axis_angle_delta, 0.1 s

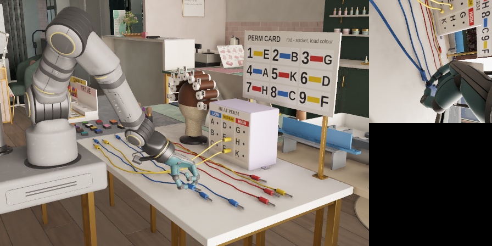R 367 -221 39, 7 -47 -88, 99 10 3, 2, tips 15 28 89, 16 49 91, 5 36 58. Base. Camera -204 -1055 486, 53 81 -25, 83 -55 0

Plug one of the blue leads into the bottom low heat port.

position: 1.9 2.5 3.0; rotation: -0.04 0.02 1.00 12.0; gripper: 0.0; thumb: 0.1 0.8 -0.4; index: 0.0 -0.8 -0.4; middle: 0.0 0.0 -0.3
